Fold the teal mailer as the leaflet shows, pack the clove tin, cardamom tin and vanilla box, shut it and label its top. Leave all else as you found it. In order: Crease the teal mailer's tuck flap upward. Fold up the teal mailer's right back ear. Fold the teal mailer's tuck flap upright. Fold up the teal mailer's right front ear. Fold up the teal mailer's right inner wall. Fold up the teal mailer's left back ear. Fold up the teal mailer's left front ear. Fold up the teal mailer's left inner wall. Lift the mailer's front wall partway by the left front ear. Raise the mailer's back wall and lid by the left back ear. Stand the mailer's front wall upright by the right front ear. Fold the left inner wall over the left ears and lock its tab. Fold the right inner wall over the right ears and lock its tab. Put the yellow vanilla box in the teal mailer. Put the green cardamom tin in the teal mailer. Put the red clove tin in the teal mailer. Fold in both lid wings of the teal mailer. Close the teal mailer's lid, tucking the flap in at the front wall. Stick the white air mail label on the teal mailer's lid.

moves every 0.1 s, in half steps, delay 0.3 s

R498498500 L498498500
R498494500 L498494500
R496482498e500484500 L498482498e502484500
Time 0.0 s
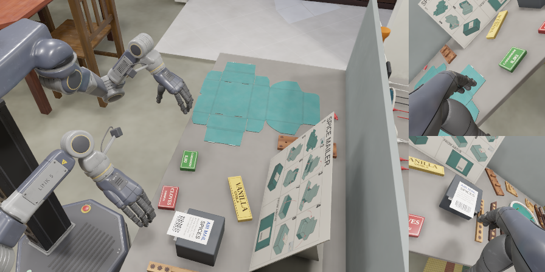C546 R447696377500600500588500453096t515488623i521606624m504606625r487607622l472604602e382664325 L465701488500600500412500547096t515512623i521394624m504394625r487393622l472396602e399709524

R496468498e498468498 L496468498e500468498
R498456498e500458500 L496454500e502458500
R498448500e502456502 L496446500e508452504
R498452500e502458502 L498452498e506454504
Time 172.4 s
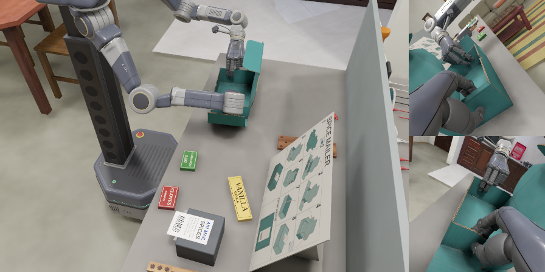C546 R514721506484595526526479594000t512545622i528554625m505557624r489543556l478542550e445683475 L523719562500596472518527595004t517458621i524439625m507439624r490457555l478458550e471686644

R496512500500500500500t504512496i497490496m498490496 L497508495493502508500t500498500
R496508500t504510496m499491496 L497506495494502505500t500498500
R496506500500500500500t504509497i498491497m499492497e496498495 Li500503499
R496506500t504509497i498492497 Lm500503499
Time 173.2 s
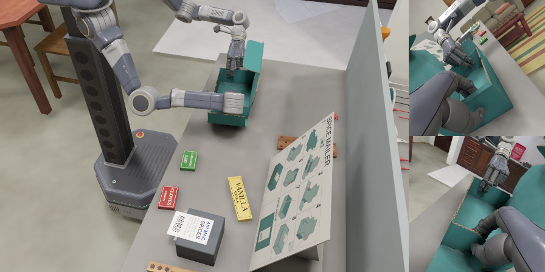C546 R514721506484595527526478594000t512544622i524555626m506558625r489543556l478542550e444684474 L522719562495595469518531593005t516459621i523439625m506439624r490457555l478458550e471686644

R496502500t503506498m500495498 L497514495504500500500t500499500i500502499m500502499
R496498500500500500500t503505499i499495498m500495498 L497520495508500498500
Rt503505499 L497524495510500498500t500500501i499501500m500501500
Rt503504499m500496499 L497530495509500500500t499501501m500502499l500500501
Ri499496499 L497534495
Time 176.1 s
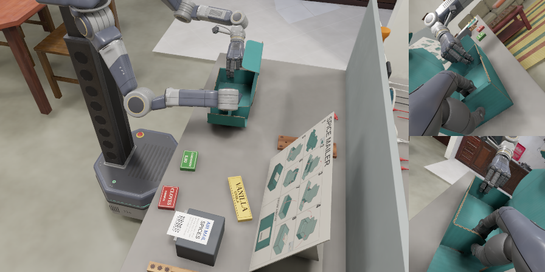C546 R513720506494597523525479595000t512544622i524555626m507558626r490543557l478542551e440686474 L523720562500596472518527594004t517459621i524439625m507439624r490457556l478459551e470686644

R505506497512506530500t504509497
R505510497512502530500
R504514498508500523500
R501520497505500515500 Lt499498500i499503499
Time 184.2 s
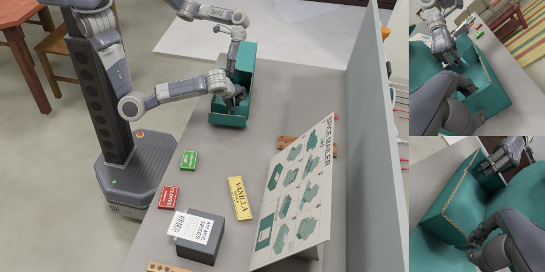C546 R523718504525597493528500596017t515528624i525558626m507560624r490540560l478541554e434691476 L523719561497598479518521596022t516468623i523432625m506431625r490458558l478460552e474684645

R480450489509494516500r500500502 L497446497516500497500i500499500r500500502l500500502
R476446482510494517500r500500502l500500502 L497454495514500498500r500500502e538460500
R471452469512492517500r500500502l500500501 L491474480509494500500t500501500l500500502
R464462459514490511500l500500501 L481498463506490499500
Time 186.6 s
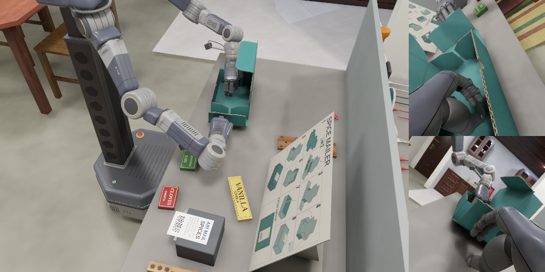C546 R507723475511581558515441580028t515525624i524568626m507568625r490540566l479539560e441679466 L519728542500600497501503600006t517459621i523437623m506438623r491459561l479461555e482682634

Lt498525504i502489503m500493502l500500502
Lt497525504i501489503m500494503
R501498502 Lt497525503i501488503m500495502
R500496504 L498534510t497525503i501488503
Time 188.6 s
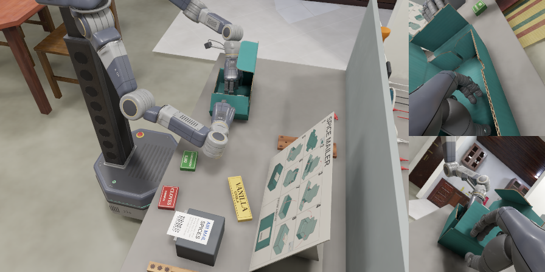C546 R509712489512574566513433573028t515525624i523567625m506568625r490540566l479539560e439684470 L519727542501600500501500600045t513486626i525424626m506429626r490459566l478461560e483681634

Ri501502500 Lt505484498i498510499m500499500
Lt505482498i498512499
Lt505481497i498513498
Ri500502500 Lt505480497i498513498
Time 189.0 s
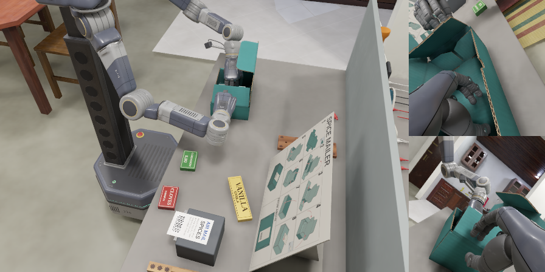C546 R511709498512574566513433573028t515525624i523567625m506569625r490540566l479539560e437688474 L519727543501600500501500600043t513485625i524424626m506431625r490459566l478461560e483681634

Lt505478497i499512498
Lt505478496i499509498
R504504498i500501501 Lt504478496
Lt504478496i501496501
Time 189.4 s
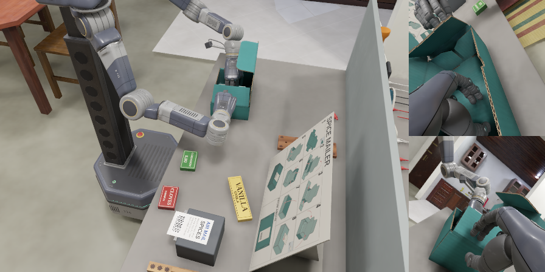C546 R511710498512574566513433573028t515525624i524568625m506569625r490540566l479539560e437688474 L520727544501600500501500600036t515483625i523432625m506430625r490459566l478461560e483681635

Lt504477496i501492502m500502501
hold
Lt503476496i501493501
R503502503 Li501493501
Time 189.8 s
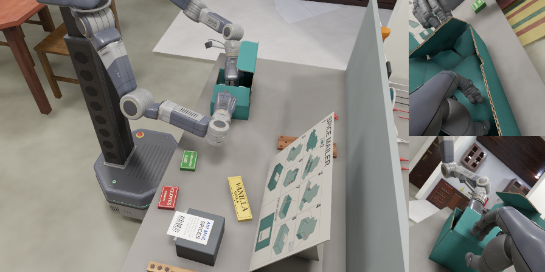C546 R511710498512574566513433573029t515525624i524569626m506569625r490540566l479539560e437688474 L520727544501600501501499600033t515481624i523437624m506429625r490459566l478461560e483681635

R504502514i499499500 Lt502483496i501492501m500502501
R507502525 Lt502488497
R508504532496500500500 Lt501494498i502490502
R505508531487500501500i500500499 Lt499502501i502487504
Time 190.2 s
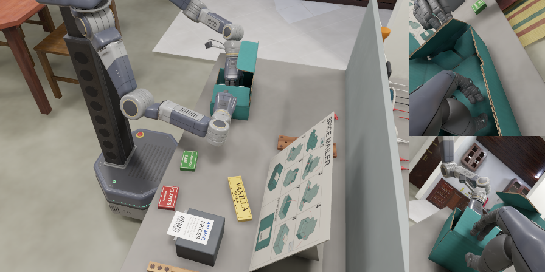C546 R511710498512574566513433573029t515525624i524569626m506569625r490540566l479539560e437688474 L520727544502600500501500600020t517467623i523434624m506430625r490459566l478461560e483681635

R504512527476500505500 Lt499506502i502485504m500497503
R503516521468500506500 Lt498510503i502484504
R502518514464500508500m501500501 Lt497513503i502482504m500495504
R502518510464500508500i500500501 Lt497516503i503480504
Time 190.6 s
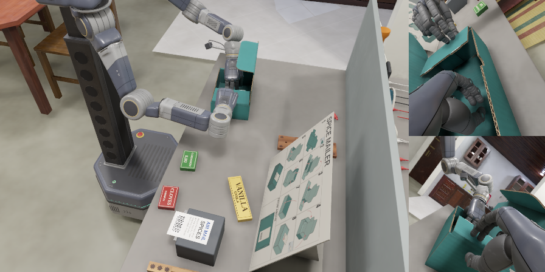C546 R512711504511579561514438578028t515525624i523568625m506568625r490540566l479539560e436690477 L520728543501600497501503600008t518459621i523438623m506433624r490459566l478461560e482682635

R502520510463500506500e500496491 Lt497518504i503479504m500494504
R502518508469500505500 Lt497518503i503479503
R501512502484500503500i501500500 Lt497518503i503479503m500493503
R502506499 Lt497519503i503479502
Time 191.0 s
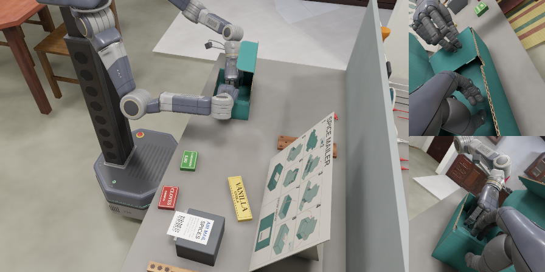C546 R513714506507593537516462591028t515525624i523568625m507569625r490540566l479539560e436690477 L520727543501600497501503600015t517465622i523436624m506433625r490459566l478461560e481682635

R502504499i501501500 Lt497518502m501493502
Lt498517502m501493502
Rm499500500 Lt498516501i501486500
Lt498515501i501489500
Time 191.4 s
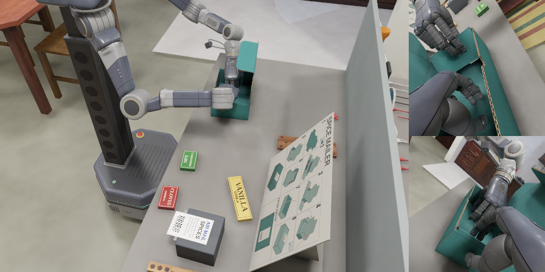C546 R513716507505596527517473595028t515525624i524568625m507568625r490540566l479539560e436689476 L520727543501600497500503600028t515472624i524428626m506431626r490459566l478461560e481682635

Li500494500m500495501
Rt500503500 Lt498510501i500499500
R502504499t500505500i499500500 Lt498507501i500503500
R503506501 Lt498504502i499505500m500496501
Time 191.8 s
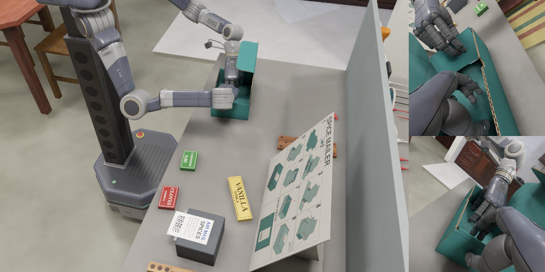C546 R513716507505596527517473595028t515525624i524568625m506568625r490540566l479539560e436689476 L520727543501600498500502600042t515481624i525417627m506429626r490459566l478461560e482682635

R502506499503500501500t500505498i499497499m500497499 Lt498503502i499507500
R501508497504500500500t502520493i499489497m500489496r500500498l500500498 Lt498501501i499509499m500497500
R500508496504500500500t504534486i498482495m499483493r500500497 Lt498499501i499511499
R500506496504500500500t505536483i498481493m499482492l501500497 Lt499497500i499513498m501500500
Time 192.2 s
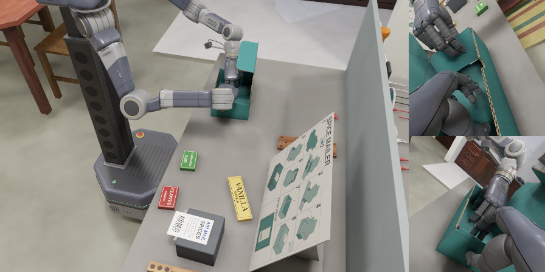C546 R513716507505596527517472595026t515528625i523568625m506568625r490540566l479539560e436689476 L519727542501600499500501600046t515484625i525418627m506428626r490459566l478461560e482682634

R501504497506500499500i498483494m499484493r500500497 Lt499495500i499513498
R501504497t505531485i498482493m500483492r500500497l501501497 Lt499494500i499510499m500502501
R501502497504500498500m500482492r500500497 Lt499493499i500501500m500503500
Rt504529486r500500497l500500498 Lt499492499i500497501m500505500
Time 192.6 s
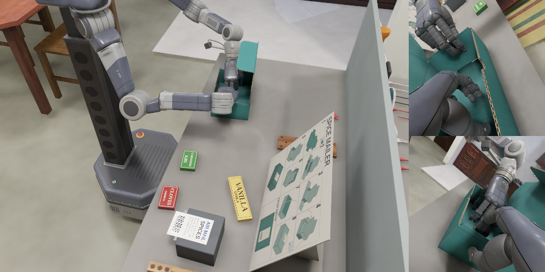C546 R512718505505595530517470594012t515536622i523563624m505563624r490540563l479539557e436689476 L519727542501600500500500600042t514484625i524429625m507426626r490459566l478461560e483681634

Ri497481493m499482491r500500497l500500498 Lt499491499m500506500
Lt499490499m500507500
Rr500501498l500501498 Lt499489499m499508500
R501508502 Lt499488499i501499500m499507500
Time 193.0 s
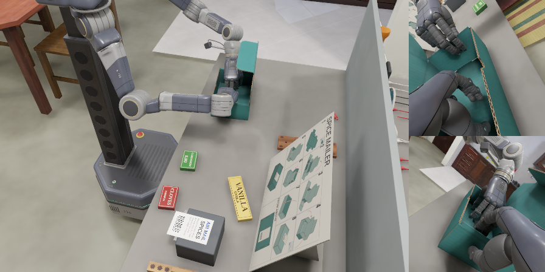C546 R512718505506595532516468593012t515537622i524563624m507563624r491540560l479540554e436690476 L519727543501600500501500600039t515483625i523432625m507425626r490459566l478461560e483681634

R502514504498500501500 Lt499488499i501499500
R502518505495500502500r499501499l500501499 Lt499487499
R502522505493500503500 Lt499487499
R503526505493500503500 Lt499486499m500500499
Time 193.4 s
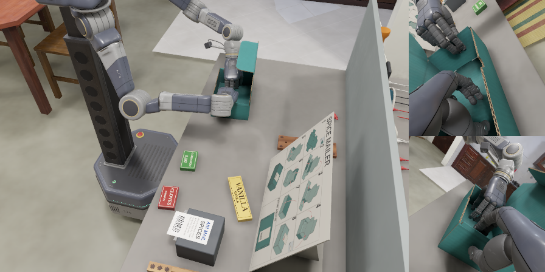C546 R512718505506595532516468593011t515537622i523563625m507563624r491540558l479541552e436690476 L519727543501600500500500600035t515481625i523430625m506432625r490459566l478461560e483681634

R503530505493500503500t505530484i498483493m499484492r500502499 Lt499486498
R503534505493498503500 Lm500498500
R503538505493498503500 Lt500486498m500497501
Li500502501
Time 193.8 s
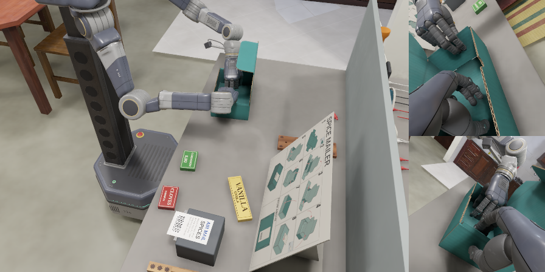C546 R512718505506596527517472594010t515538621i523563625m507563624r490541557l478542551e436689476 L519727544501600501500499600033t514479625i524429625m506433625r490459566l478461560e483681634

Lt500485497
hold
Lt501484497i500502500
hold
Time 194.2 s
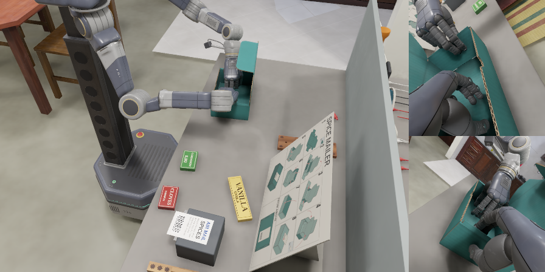C546 R512719505506597525517475595009t516539620i524563624m508563623r490543556l478542551e436689476 L519727544501600501500499600034t514479625i524429626m506431626r490459566l478461560e483681634

R502538508 Lt501483497
R502540508 Lt501483496
R502542508 Lt501482496i500503500
R502544508
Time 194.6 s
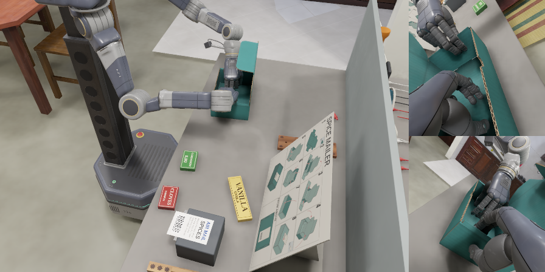C546 R512719505506597525517475595009t516539620i524563624m508563623r490543556l478542551e436689476 L519727544501600500500500600034t514479625i524429626m506430626r490459566l478461560e482681635

Lt501494498
Rt504527487m498484494 Lt500509502m501497501
Lt500513503i501497501m501496501
Lt500512503
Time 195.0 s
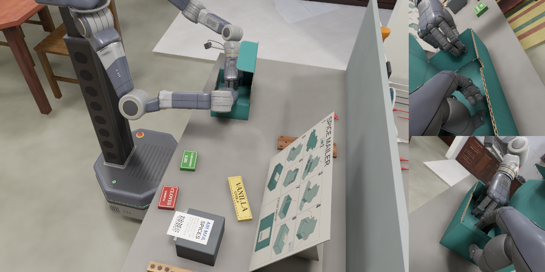C546 R512719505507597525516474595008t516540620i524563624m508563623r490543556l478542551e436689476 L519727542501600497500503600014t515462621i523434624m506433625r490459566l478461560e482682634

Lt500513503i501496502m500495501
R503536505498500505500 Lt500516503i501495502
R502528504500500504500 Lt500518503
R501520502506500504500 Lt500519503i502493502m500497501
R501514502510500502500 Lt499519503
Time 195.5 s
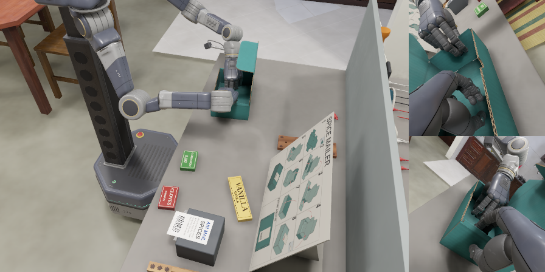C546 R512719505507597525516474595008t516540620i524563624m507563623r490543556l478542551e436689476 L519727542501600497500503600017t515465622i523434624m506432624r490459566l478461560e481682635

R501512502507500501500 Lt500519503i502492502
Lt500519503m500498501
Lt500519503i501491502m500499501
Lt500518502
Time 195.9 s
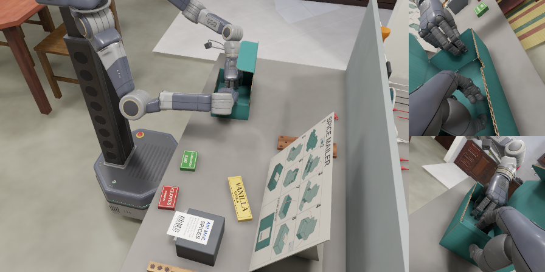C546 R512719504506596529516470594009t516540620i524563624m507563624r490543556l478542551e436690476 L519727543501600497500503600025t515471623i524433625m506429625r490459566l478461560e482682635

Rt503525488i497484494m498484493 Lt501517502i500491501m500500501
R502518505496500502500t502518493i498487496m498488495l500500499
R503522505493500503500t501510497i499491498m499492497r500501499 Lm500501501
R503526505491500504500t501505499i499494499m500494498 Lt502511502
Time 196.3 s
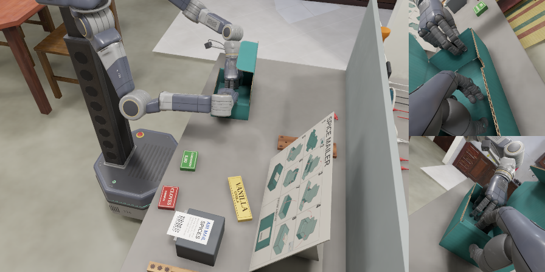C546 R512719504506595530517469594009t516540620i524563624m507563624r490543556l478542551e436690476 L519727543501600499501501600032t514477624i524431626m506428626r490459566l478461560e482682635

R503530505491500504500t501502500i499495499m500495499 Lt502509502m500501500
R503534505t501500500i499496499m500497499 Lt502506502
R503538505t500499501i500497499 Lt503505501i500499500
R502540504495500504500t500498502i500498500m500498500r499499501 Lt503504500i500501500m500501499
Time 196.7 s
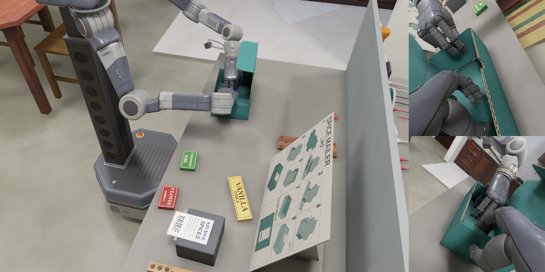C546 R512719504506596527517473595010t515539621i524564625m506564624r490544555l478542550e436689476 L519727543502600499501501600040t514483625i524427626m506429626r490459566l478461560e483681634

R502540504t500498502l500500501 Lt503502500
Rt500497501i500499500m499499500 Lt503501500i500503500
R502540504499500507500t500500501i500498500m499498500r500499502 Lt504499500
Rl501500501 Lt504498500i500505500
